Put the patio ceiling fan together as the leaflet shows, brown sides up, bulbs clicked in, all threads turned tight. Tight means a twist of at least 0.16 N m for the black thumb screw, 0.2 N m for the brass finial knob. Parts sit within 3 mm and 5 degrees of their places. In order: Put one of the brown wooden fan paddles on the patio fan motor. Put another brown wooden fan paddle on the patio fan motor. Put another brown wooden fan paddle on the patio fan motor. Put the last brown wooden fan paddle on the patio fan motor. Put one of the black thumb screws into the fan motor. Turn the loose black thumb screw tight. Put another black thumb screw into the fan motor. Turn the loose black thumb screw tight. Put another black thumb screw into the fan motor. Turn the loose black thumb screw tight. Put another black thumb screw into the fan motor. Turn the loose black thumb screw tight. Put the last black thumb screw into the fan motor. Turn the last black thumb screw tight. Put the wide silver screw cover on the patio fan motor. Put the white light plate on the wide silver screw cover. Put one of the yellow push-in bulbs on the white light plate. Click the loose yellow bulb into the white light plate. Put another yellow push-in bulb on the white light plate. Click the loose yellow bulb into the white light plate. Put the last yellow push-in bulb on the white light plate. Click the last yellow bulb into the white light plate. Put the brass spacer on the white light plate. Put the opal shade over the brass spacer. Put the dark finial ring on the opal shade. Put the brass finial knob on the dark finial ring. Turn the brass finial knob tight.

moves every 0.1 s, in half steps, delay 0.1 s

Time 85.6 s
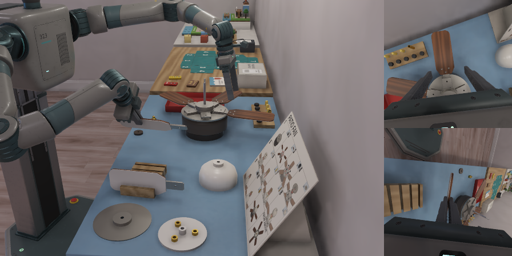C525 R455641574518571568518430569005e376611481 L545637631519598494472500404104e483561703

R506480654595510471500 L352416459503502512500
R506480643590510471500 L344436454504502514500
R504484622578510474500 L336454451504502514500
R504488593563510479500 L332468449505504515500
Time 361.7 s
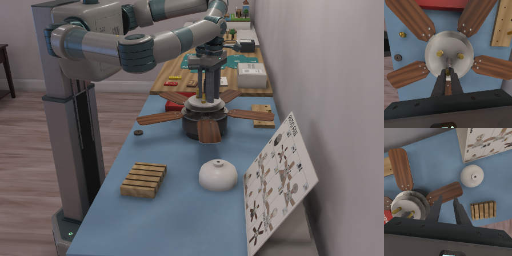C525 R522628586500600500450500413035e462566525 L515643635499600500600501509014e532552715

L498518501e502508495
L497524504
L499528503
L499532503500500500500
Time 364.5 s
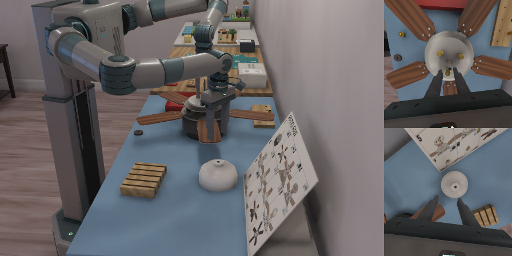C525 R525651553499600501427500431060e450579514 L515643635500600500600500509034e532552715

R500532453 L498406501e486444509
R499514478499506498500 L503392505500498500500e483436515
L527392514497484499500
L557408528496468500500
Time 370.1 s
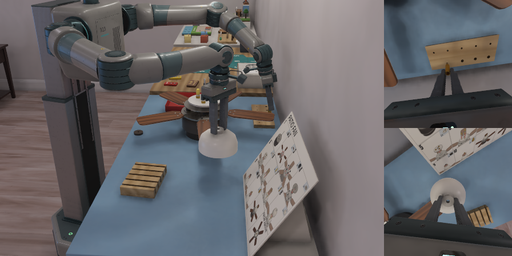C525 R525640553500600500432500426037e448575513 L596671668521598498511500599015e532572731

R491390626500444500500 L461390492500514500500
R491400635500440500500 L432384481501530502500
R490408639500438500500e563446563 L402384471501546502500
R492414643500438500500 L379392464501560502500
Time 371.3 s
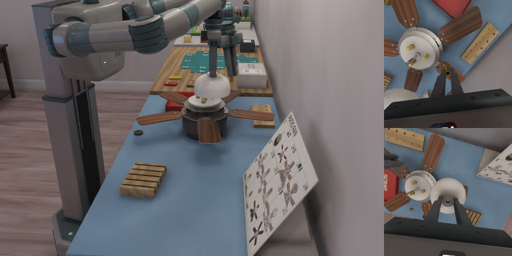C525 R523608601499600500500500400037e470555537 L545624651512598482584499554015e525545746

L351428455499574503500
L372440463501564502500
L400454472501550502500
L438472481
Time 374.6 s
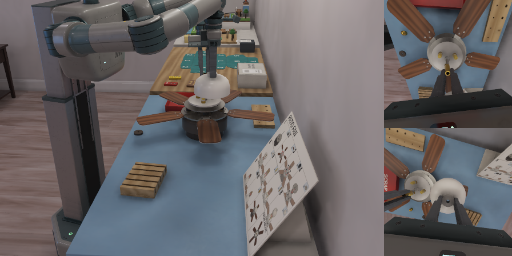C525 R522608601499600500500500400037e470555536 L517624642502598479600500507015e526544740

hold
L496520502
L496542502
L496560502e511534490
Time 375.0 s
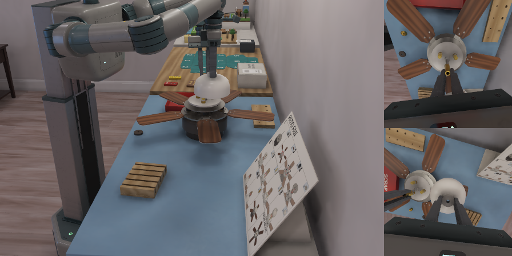C525 R522608601500600500500500400037e470555536 L517626642502598479600500507015e527544739

L496564502e511532490
L496556500
L496544500
L496526500
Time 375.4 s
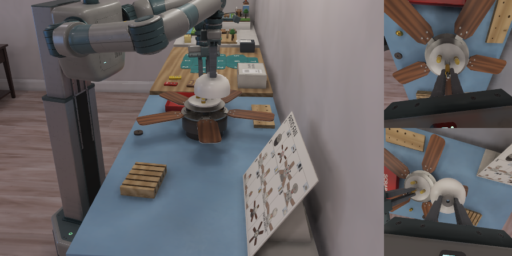C525 R523608601499600500500500400037e470555536 L517636642502598479600500507015e528549738

L496512502500500500519
hold
hold
L497498499
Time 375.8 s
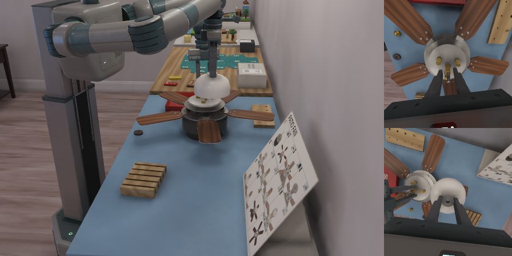C525 R522608601500600500500500400037e470555536 L517638643502598479600500507034e529551738

hold
hold
hold
R486490522 L497470499
R474480543 L498440501
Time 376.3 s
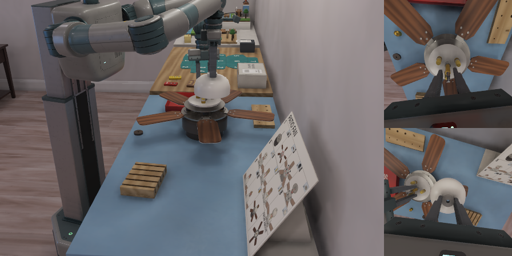C525 R522608601499600500500500400037e470555536 L517638642502598479600500507034e529551737

R465474556 L499408503500498500500
R465474556 L497394512503494501500e480440518
R474482539 L494386543504480500500e469432537
L490386578510464502500e458430562
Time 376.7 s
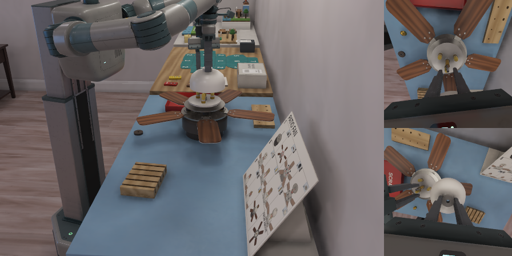C525 R518605610500600500500500400037e472553539 L517624644502598480600500509034e527545739

L487396612512450503500e448438586
L483406634515440504500e440450603
L481418648516432506500e434464608
R498498501 L480424655517428508500e429476613
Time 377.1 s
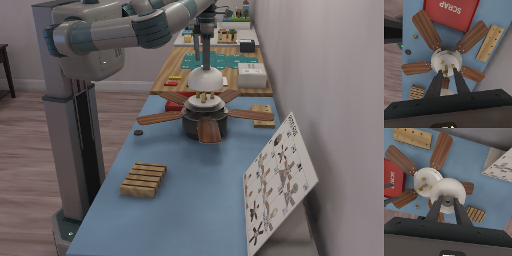C525 R517604611499600500500500400037e472552541 L515607661505599487593500536034e519534752

L478432656516428510500e427490612
L479438652515430513500e427500607
L479450629512440512500
L483462601511452510500
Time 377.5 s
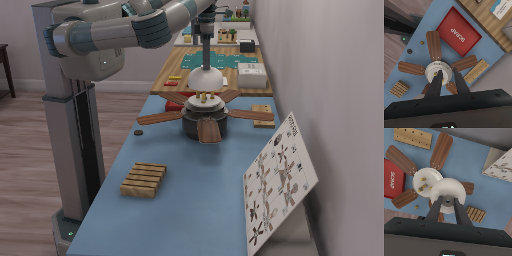C525 R517604611499600500500500400037e472552541 L512596686503600496572501570034e506531771

L489476561507470506500
L494488529506484504500
hold
hold
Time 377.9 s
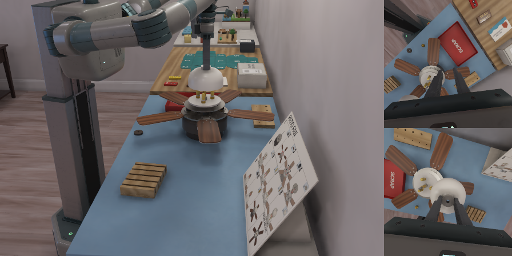C525 R517604611499600500500500400037e472552541 L510593696500600499559500581034e499533780

hold
hold
R497498530
R498498565
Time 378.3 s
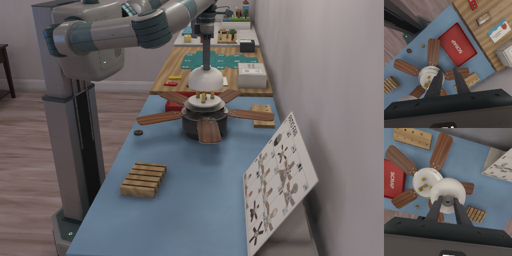C525 R517604611499600500500500400037e472552541 L510593697500600500558500581034e499533780

R499500602
R500502626499500498500
R498504636
R498510631
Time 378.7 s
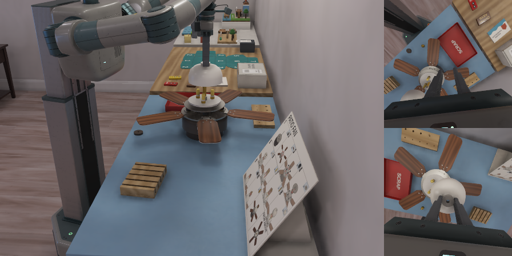C525 R517605628500600500500500400037e478551551 L511593697500600500559500581034e499533780

R497530597
R497552559
R497570526
R497576508
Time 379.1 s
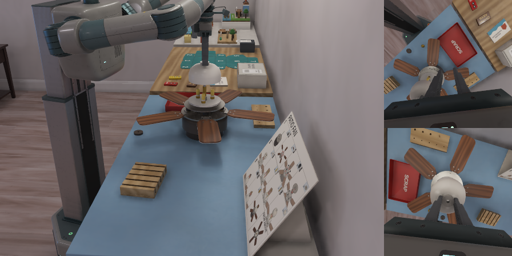C525 R517611643500600499500499400037e484552565 L510593697500600500559500581034e500532780

R496566502
R496554500
R496544500
R497540499
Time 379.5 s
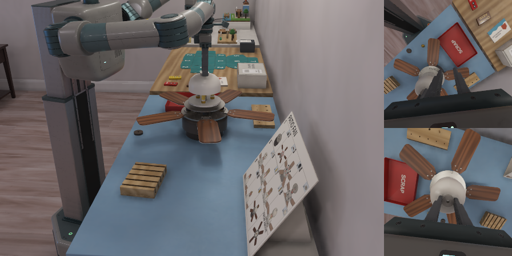C525 R517622644500600500500500400037e486559565 L511593696500600500559500581034e500532780

R496538497
R496536497
R497524499
hold
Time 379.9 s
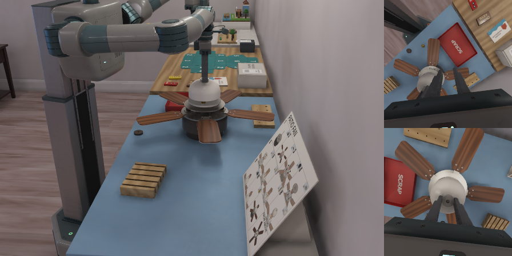C525 R517628644500600500500500400037e486563565 L511593697500600500559500581034e500532780

R497502499
hold
hold
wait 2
R497508499
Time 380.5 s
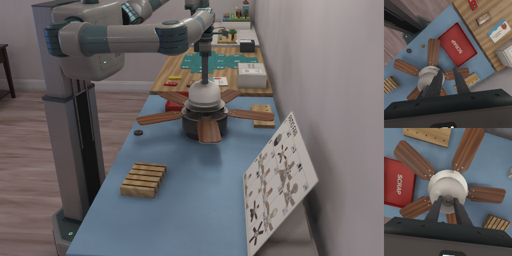C525 R517629644500600500500500400037e486564565 L511593697500600500559500581034e500532780

R497518499
R497518499
R497510499500500500523
hold
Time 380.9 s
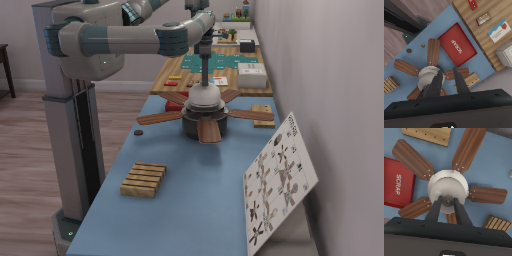C525 R517632644500600500500500400037e486566565 L511593697500600500559500581034e500532780

hold
hold
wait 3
R497472499
R497444499
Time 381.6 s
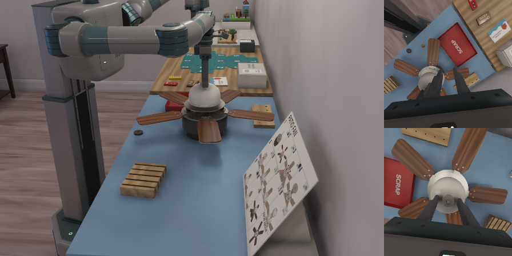C525 R517632644500600500500500400060e486566565 L511593697500600500559500581034e500532780

R497410499
R496388500
R496372500
R497366499
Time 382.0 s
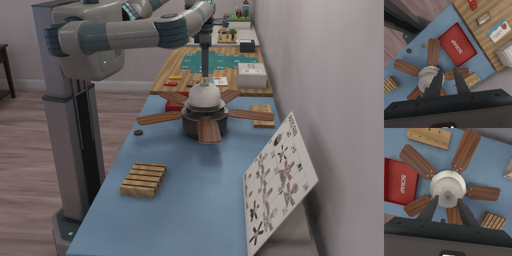C525 R517618644500600500500500400060e486559565 L511593697500600500559500581034e500532780

R497384499
R497410499
R496446500
R495472498
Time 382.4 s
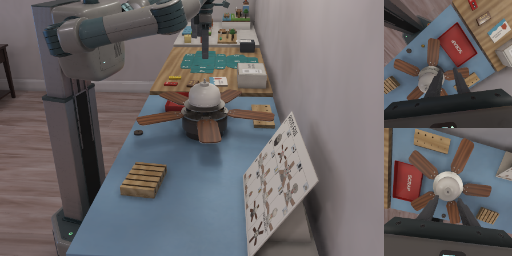C525 R517600644500600500500500400060e484547567 L510593697500600500559500581034e500532780

hold
hold
hold
R497498499
B500499502
